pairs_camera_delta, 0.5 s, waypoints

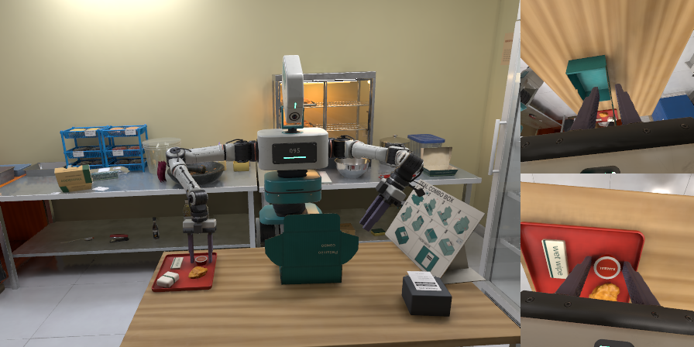R -243 355 1510, 3 99 11, 100 -2 -5, 64. L 370 179 1284, -52 82 23, 0 28 -96, 33. Base. Camera 768, -3 -96 -27

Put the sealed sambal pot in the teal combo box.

R: position x=+0 y=+0 z=-1 rotation rx=-0.2 ry=+0.6 rz=+0.1 grip=-6 | L: position x=+0 y=+0 z=+1 rotation rx=+0.0 ry=-0.3 rz=-0.4 | base forward=+0 left=+0 turn_left=+0.0
